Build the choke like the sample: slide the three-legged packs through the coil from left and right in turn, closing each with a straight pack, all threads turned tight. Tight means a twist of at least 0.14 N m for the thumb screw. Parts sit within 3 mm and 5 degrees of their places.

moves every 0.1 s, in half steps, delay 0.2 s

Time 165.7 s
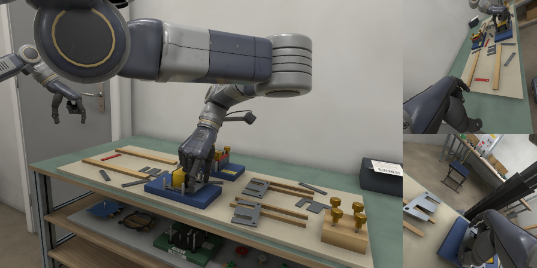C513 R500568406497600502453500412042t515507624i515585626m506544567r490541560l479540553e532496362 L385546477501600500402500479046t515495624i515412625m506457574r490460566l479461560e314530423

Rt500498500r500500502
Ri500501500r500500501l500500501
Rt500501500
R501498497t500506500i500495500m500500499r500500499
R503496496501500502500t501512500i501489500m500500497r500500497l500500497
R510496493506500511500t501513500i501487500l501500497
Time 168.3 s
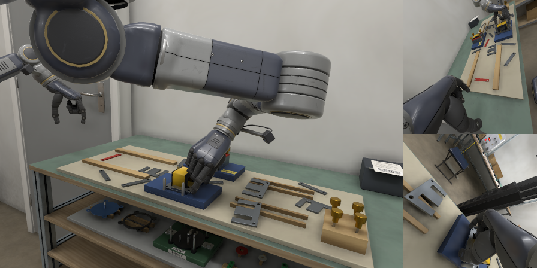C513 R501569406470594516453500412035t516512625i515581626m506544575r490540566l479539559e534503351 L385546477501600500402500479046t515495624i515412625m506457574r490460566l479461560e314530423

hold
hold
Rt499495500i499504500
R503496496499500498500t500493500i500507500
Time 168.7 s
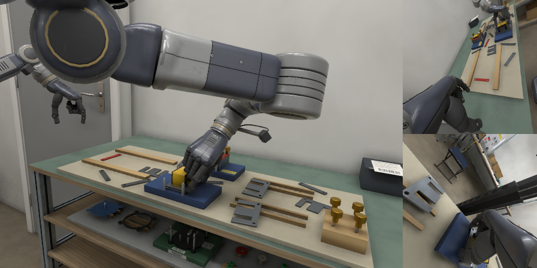C513 R499569407470594516453500411036t516512625i515582626m506544575r490540566l479539559e534504352 L385546477501600500402500479046t515495624i515412625m506457574r490460566l479461560e314530423

R506490494498500496500i500506500e502484504
R508480494496500488500
R506468494491500480500t500499500
R499456498487500475500
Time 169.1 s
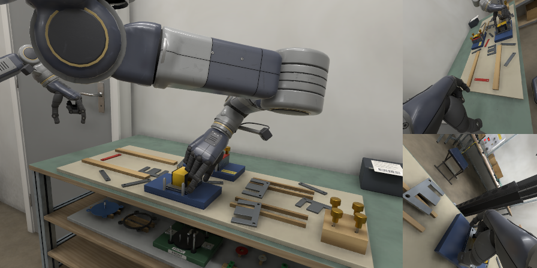C513 R500568406472595515453500412045t515506625i515588626m506544575r490540566l479539559e534502352 L385546477501600500402500479046t515495624i515412625m506457574r490460566l479461560e314530423

R492448502485500472500
R490452503486500474500e490450541 Le502500504
R490462503490500481500e488448538
R492474502493500488500e489456526
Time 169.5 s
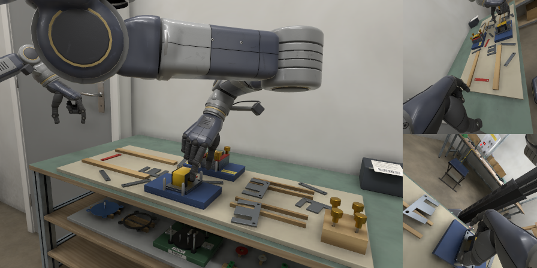C513 R501558406491599505454500411046t515505625i515588626m506544575r490540566l479539559e534494357 L385546477501600500402500479046t515495624i515412625m506457574r490460566l479461560e314530423

R496484500496500493500e492470518
R499492498
hold
R501500497500500500500
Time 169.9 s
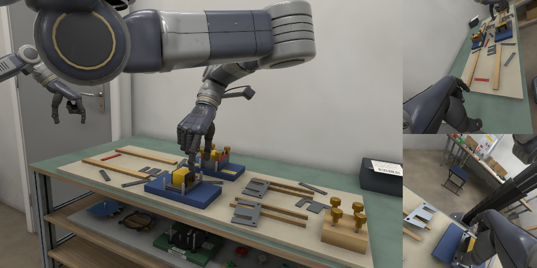C513 R500553407500600500454500411046t515505625i515588626m506544575r490540566l479539559e531484363 L385545477501600500402500479046t515495624i515412625m506457574r490460566l479461560e314530423

hold
R499500498
Re504526498
Re506550494
Re503558494
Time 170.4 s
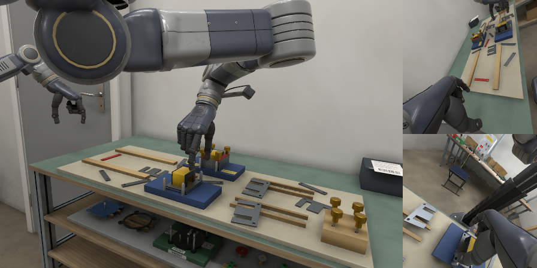C513 R500553407500600500454500411046t515505625i515588626m506544575r490540566l479539559e531484363 L385546477501600500402500479046t515495624i515412625m506457574r490460566l479461560e314530423

Re500558496
R502498499500506500500 L506500499500498500500
R503498501500514500500 L514500501500494500500
R505500502500530500500e504500486 L528502506500484500500
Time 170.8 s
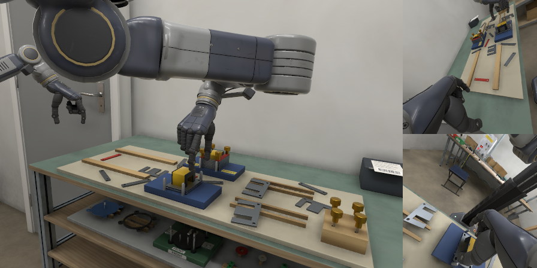C513 R500553407500600500453500412046t515505625i515588626m506544575r490540566l479539559e532496361 L385546477501600499402500478046t515495624i515412625m506457574r490460566l479461560e314530423

R510498502500546500500 L546502510503474501500
R515498503502564499500e511506456 L566504513501464502500
R519500506502582499500e512508442 L581508516500454500500
R522498507500592500500e510510434 L589508518502450499500
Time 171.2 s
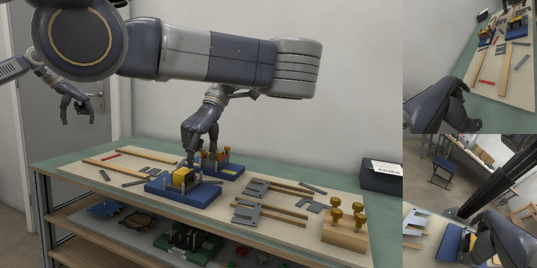C513 R501553408500600500430500428046t515505625i515588626m506544575r490540566l479539559e533497358 L393546479500600500407500464046t515495624i515412625m506457574r490460566l479461560e316530426

R522498507501594502500e507510424 L592508519502448499500
R520498508503594501500e502512419 L593508521500448500500
R520498508500592500500e498510420 L591508522500448500500
R520498508500592500500e493504420 L591508522502446499500
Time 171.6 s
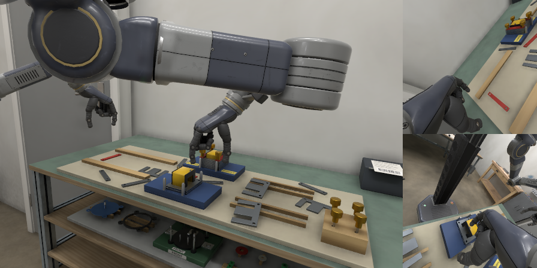C513 R506553410500600500400500491046t515505625i515588626m506544575r490540566l479539559e535499343 L413549484500600500427500431046t515495624i515412625m506457574r490460566l479461560e326530437

R520498508500594500500e490498422 L590508520502446499500
R520498508502594499500e487492428 L580508519500452500500
R517496507502594499500e485480433 L565506515500462500500
R515496508502590499500e487464450 L546504510502472499500
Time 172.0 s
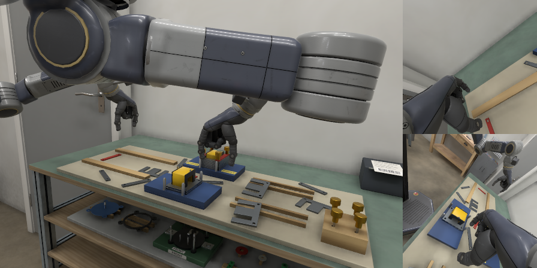C513 R511553412500600499419500559046t515505625i515588626m506544575r490540566l479539559e534500325 L434551489500600500460500408046t515495624i515412625m506457574r490460566l479461560e347527451

R515496508500584500500e492450468 L526502506502482499500
R514498509501578502500e495438487 L511502503500490500500
R511498508502570499500 L503500501
R510496506502564499500e498430517 L500498500
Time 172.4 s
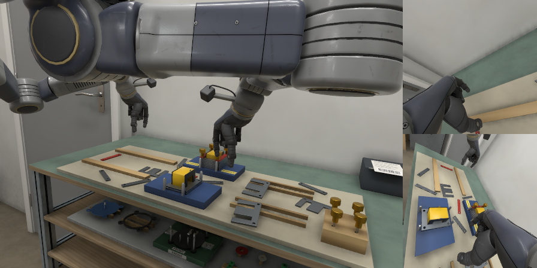C513 R516553413500600499474501597046t515505625i515588626m506544575r490540566l479539559e531492313 L443552491500600500478500402046t515495624i515412625m506457574r490460566l479461560e361524455

R510498506501562502500e502448524
R512498505500564500500e507482530
R514498506500568500500e512508532
R516496509502574499500e516520548
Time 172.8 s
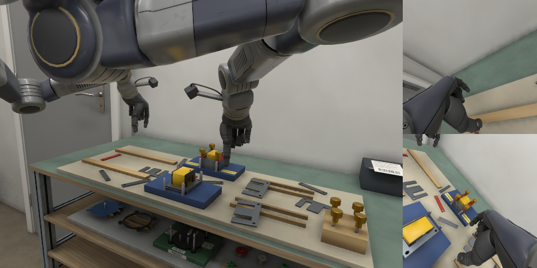C513 R519552415499600500523501597046t515505625i515589626m506544575r490540566l479539559e531478315 L444552491500600500479500402046t515495624i515412625m506457574r490460566l479461560e363524456

R519496510502584499500e518522572
R519496510500592500500e517516591
R521498509500596500500e512516603
R519498510500596500500e504518606
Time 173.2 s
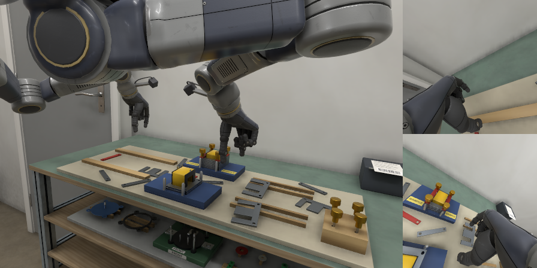C513 R523552417499600500574500568046t515505625i515589626m506544575r490540566l479539559e534481326 L444552491500600500479500402046t515495624i515412625m506457574r490460566l479461560e363524456

R518496508500596500500e496520604
R519498506497596499500e489522599
R519500506497594499500e480492594
R515498508498586501500e473456585
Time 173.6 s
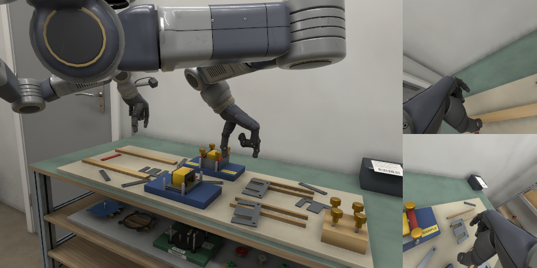C513 R528552419500600501600500501046t515505625i515589626m506544575r490540566l479539559e535484347 L444552491500600500479500402046t515495624i515412625m506457574r490460566l479461560e363524456

R513496507500574500500e474458566
R511496503500556500500e478472548
R507498501500536500500e485484531
R503498501500518500500
